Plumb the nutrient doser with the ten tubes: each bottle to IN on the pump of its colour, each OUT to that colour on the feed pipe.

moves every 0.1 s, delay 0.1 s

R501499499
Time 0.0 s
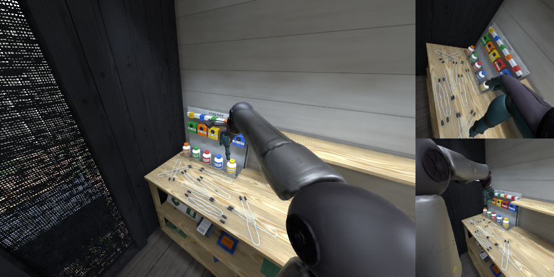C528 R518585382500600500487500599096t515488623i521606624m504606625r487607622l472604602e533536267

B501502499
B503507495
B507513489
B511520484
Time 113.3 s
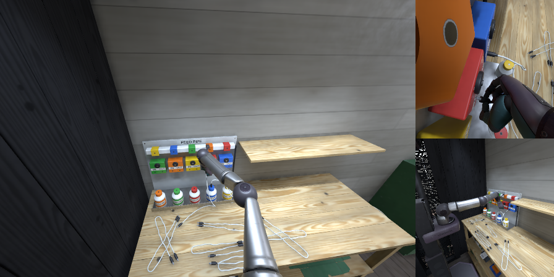C528 R493673446456579542587549499000t515535605i519557608m506545563r490543556l478542551e537617347

hold
hold
hold
hold
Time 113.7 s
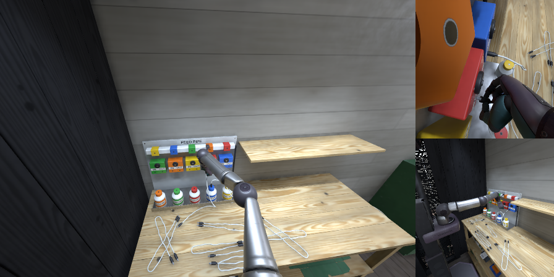C528 R493673446456579542587549499000t515535605i519557608m506545563r490543556l478542551e537617347

hold
R504497502
R505498498502497501500
R506499492504494501500
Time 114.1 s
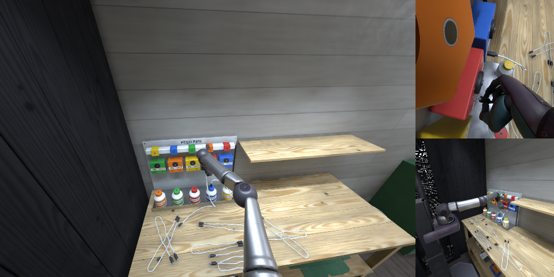C528 R493673446456579542587549499000t515535605i519557608m506545563r490543556l478542551e537617347

R506500486503494501500
R505500483
R502500485t504519490i505482487
R502499491500499500500t502514494i504485490m500501499r499501499l500500499
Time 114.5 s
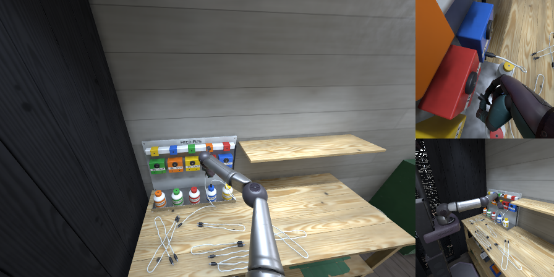C528 R494673442453577542587550506000t522536605i518557608m506545563r490543556l478542551e546616345

Rt500509497i503489493
Rt498508498i502490494
Rt498509497i501489493l501500500
R500499498i497487491r500500501l501500501
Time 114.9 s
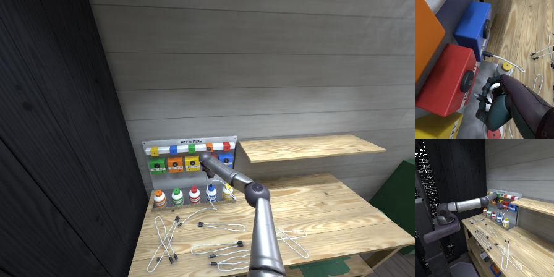C528 R495673441453577542587550506002t521534607i522557609m506546562r489544555l477542550e549616344

Rt501510495i502489493
hold
hold
Rt501511494i497488492m500499501
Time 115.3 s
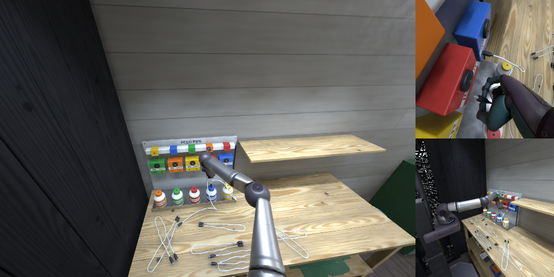C528 R495673441452577542587550506002t520534607i525556608m506546562r490544556l478542551e549616344

hold
hold
Ri500490495
hold
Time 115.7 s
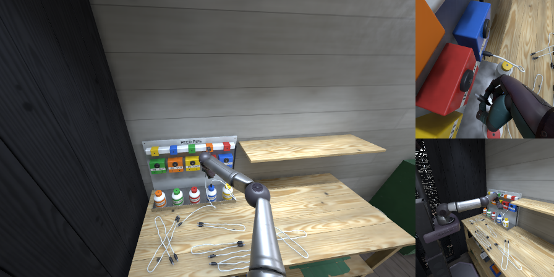C528 R495673441452577542587550506002t521533607i519556607m506545563r490544556l478542551e549616344

Ri502491496
hold
hold
hold
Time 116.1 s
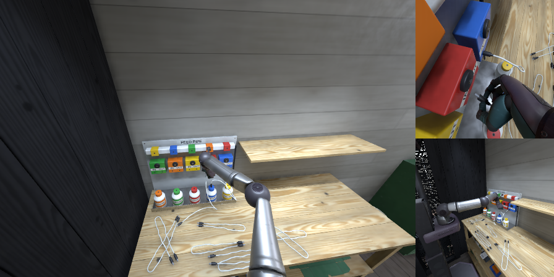C528 R495673441452577542587550506002t521534607i520557608m506545563r490544556l478542551e549616344

R499501501501501500500i501490493
R498504504502501500500
R497506505503501501500
R497506506503502501500
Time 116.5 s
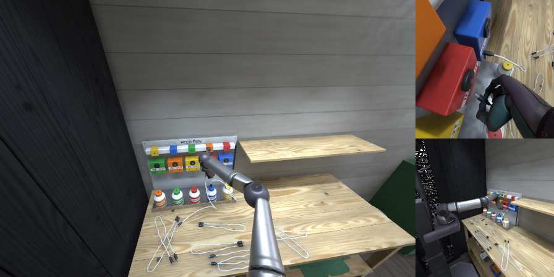C528 R494674442453577543587550506002t521534607i519556608m506545563r490544556l478542551e548616345

R498504505i501491495
R499501504
hold
R500499500
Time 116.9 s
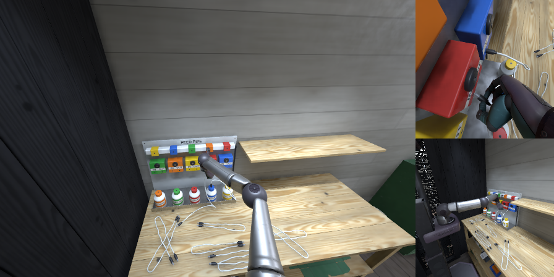C528 R493675444453575546586550506002t521534607i518556608m506545563r490544556l478542551e546617345

hold
hold
R501499500
R501499501
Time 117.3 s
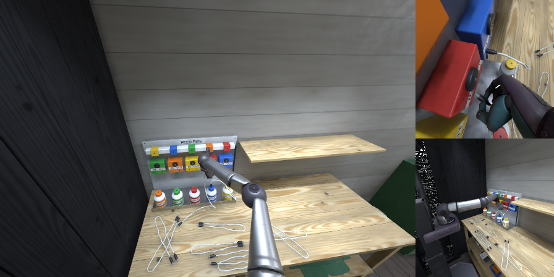C528 R493675444453575546586550506002t521534607i518556608m506545563r490544556l478542551e546618345

R500499502t500511494
R500499503
R501497502
R503495500500501500500
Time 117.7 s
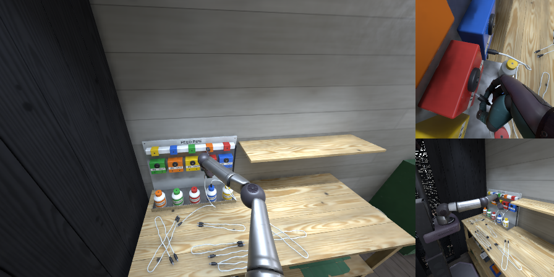C528 R493675445453575546586550506002t520534606i518557608m506545563r490544556l478542551e545618345

R504494499
R504493499499501500500
R504493499499501500500
R504493500499502500500t501513493i503488493
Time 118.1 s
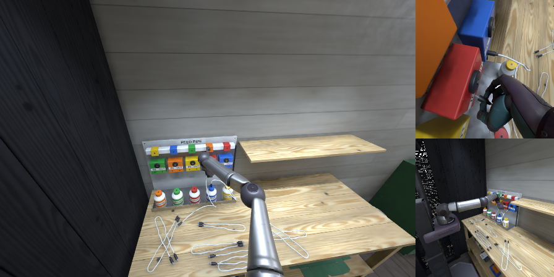C528 R494674445453576546586550505002t519534606i518557608m506545563r490544556l478542551e545617345

R504493501t501515492i503486492
R503493502499503500500t501517490i503484490
R502495502499503500500t502519488i504482488
R500497502498503499500t503521487i505480487
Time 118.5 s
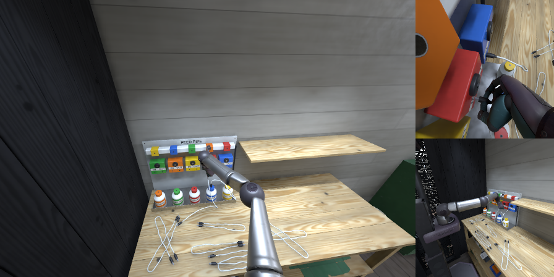C528 R495672445455576546587550502001t518534606i519557608m506545563r490544556l478542551e544616346

R500499502499503500500t503522486i505479484
R500499503499502500500
hold
hold
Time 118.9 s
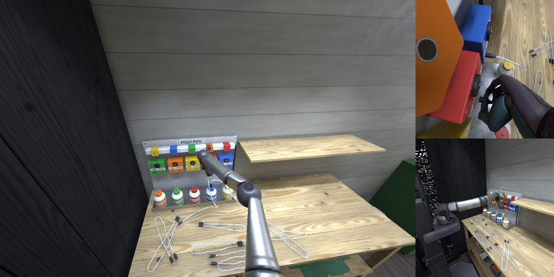C528 R494672446456577546587550499001t517535606i518557608m506545563r490544556l478542551e541616346

hold
hold
hold
hold
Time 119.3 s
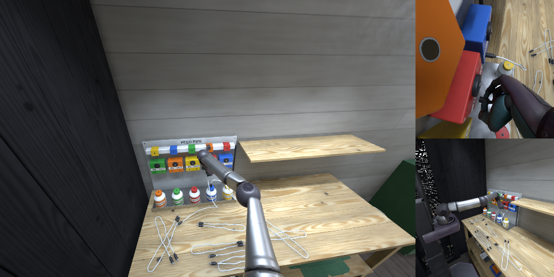C528 R494672446456577546587550498001t517535606i518557608m506545563r490544556l478542551e540617346

hold
hold
hold
R502498501502498500500
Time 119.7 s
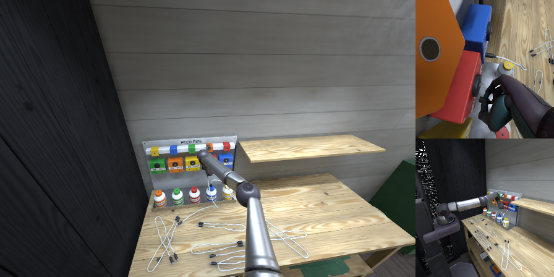C528 R494672446456577546587550498001t517535606i518557608m506545563r490544556l478542551e540617346

R503498501503496500500
R503498502
R502498503
R501498504501499500500
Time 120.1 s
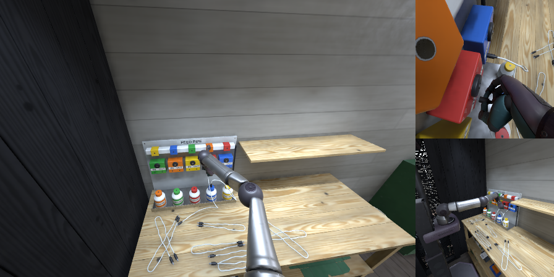C528 R495672446455576546587550502001t517535606i518557608m506545563r490544556l478542551e542616346

R501498503
hold
hold
hold
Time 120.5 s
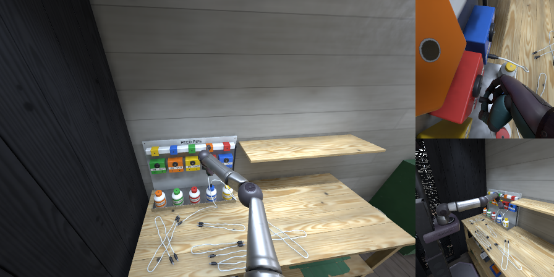C528 R495672447455576546587550503001t517535606i518557608m506545563r490544556l478542551e542617346

hold
Rt505527481i507474479
R501498503t505528480i507473478
R501498504t505528479i507473477
R501498504500501500500
hold
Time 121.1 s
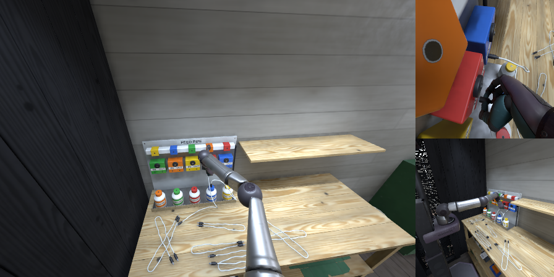C528 R495672447455576546587550503001t516536606i518558609m506545563r490544556l478542551e541617346

R501498503500500500500
R502499500503495501500
R504499498506490501500i507472477
R504499497t504521486i505478484m500500502r500499502l501499502
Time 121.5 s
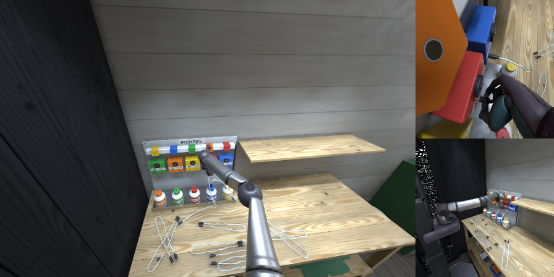C528 R495672447454576546587550505000t516536606i518558609m506545563r490544556l478542551e542617346

R503499497503494501500t503508495i502492494m500499506r500498506l500499503
Rt501497500i500503499m500497509r500498506l501498507
Rt501496500i500505499m500499508r500499504l500499504
Rt500496500i499505499m500500503r500500502
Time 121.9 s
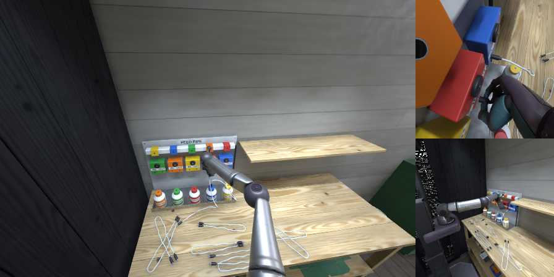C528 R495672446450574545585550513002t517534606i518559608m506542570r490542561l478540556e548616345

Ri499503500m500500502r500500502l500500502
Rt500499500m500501502
R500500497i500499500m500500502r500500502
R498501490500501500500t500501500i500499500r500500502
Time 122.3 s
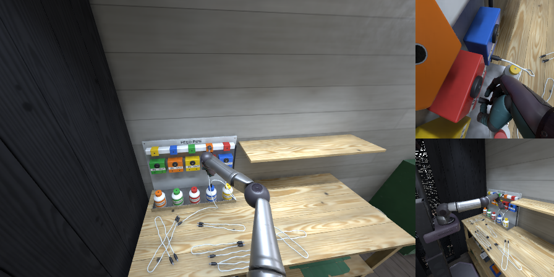C528 R495672446450574545585550513007t517531606i518563608m506543573r490541564l478540558e548616345

R497501484499502500500m500500501l501499501e507503499
R497501485r500499501e506503499
Re502502500
Rr500499501
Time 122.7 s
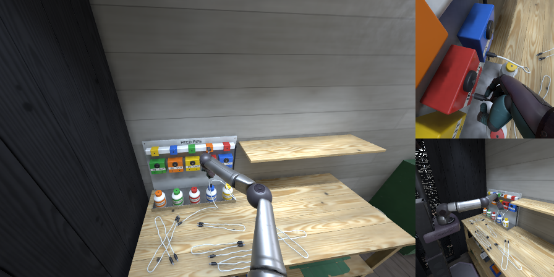C528 R494673442450574545586550511006t517532606i518562608m507543574r490541565l479539559e551617344

hold
hold
Rt500504500i501495500
hold
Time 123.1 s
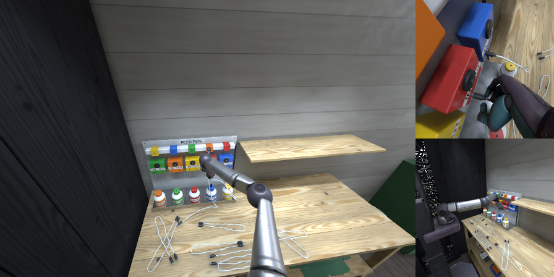C528 R494672442450574545586550511005t517532606i518562608m507543574r490540566l479539559e551616344

Rt500504500
Ri500501500
hold
Rt500501500
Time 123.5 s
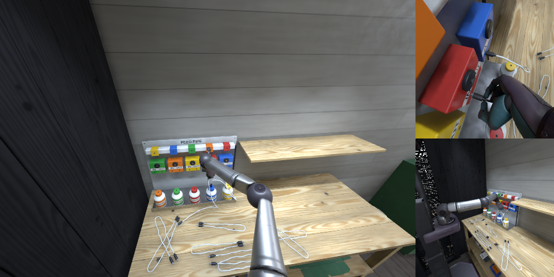C528 R494673442450574545586550511000t517536606i519559608m506543574r490540566l479539559e551616344

Rt500500498i500496498
Rt501509494i502487494m500500498r500500498l500500498
Rt500503500i500495500m500501500r501500500l500500501
Rt500499501i500499500l500500501
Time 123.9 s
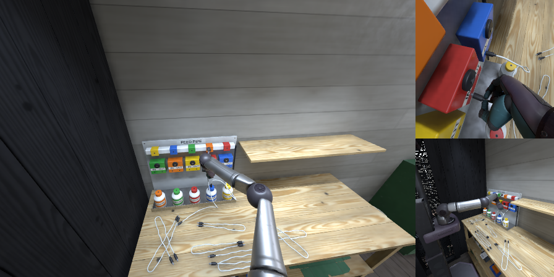C528 R494673442450574545586550511000t518538605i519556607m507543573r490540565l479539558e551616344

Rt501511494i502490494m500500499r500500499l500500499
Rt504522485i505479485m500500497r499500497l501500497
Rt505526480i506475480
Rm500500497r500500497l501501497
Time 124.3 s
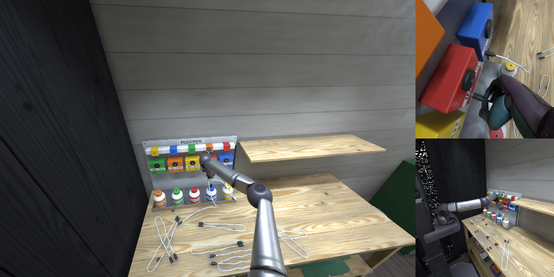C528 R494673442450574545586550511000t518539605i519556607m507544572r490540564l479539557e551616344

Rt504526480i506475479m500500497r500500497
Rm500500497l500500498
Ri507474478m500500497r500500497l500500498
Rt505526479m500500497l500500498
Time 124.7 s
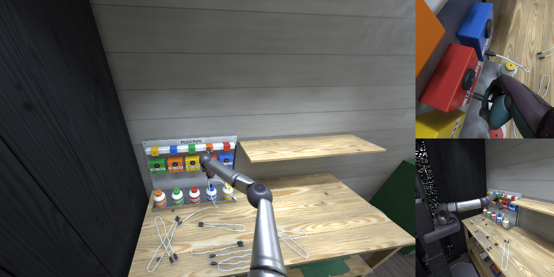C528 R494672442450574545586550511000t518540605i518556608m507544568r490540561l479540555e551616344

hold
Rm500500497r500501498l500501498
R501500501
R500499503
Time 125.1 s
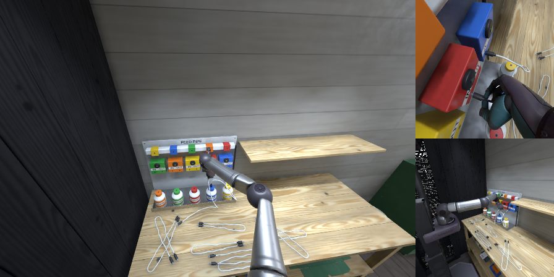C528 R494672442450574545586550511000t518541605i518556608m507544565r490540558l478540552e551616344

R499499504m500501498r500501499l500501499
R499498506
R499498508
R499498509r499501499
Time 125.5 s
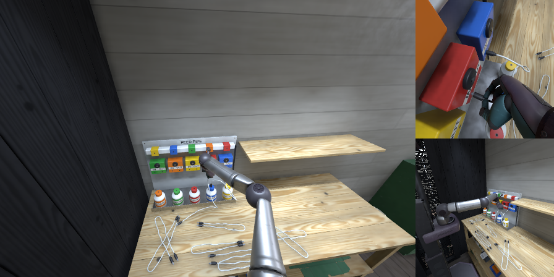C528 R493673443450574545586550511000t517541605i518557608m507545563r490541557l478542551e550617345

R499497510
R498497512
R498496513
R499496515
